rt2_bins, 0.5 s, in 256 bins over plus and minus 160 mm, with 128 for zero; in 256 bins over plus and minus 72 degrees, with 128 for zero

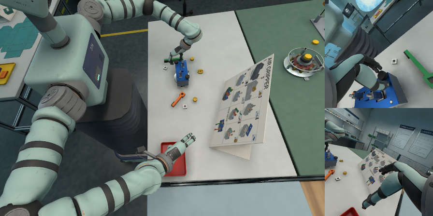R 387 -307 1086, 14 50 -85, 88 32 34, 81, tips 13 -10 103, 18 89 104, 3 90 105. L 405 228 952, 0 0 -100, 97 23 0, 36, tips 13 -15 104, 18 -64 106, 4 -63 105. Base. Camera 386 -480 1714, -9 46 -88, 99 -3 -12

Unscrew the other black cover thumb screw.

0 128 128 128 128 128 128 0 128 128 128 128 128 128 128 128 128 127 127 127 128 128 128 203 128 120 127 128 138 127 128 135 128 128 128 128
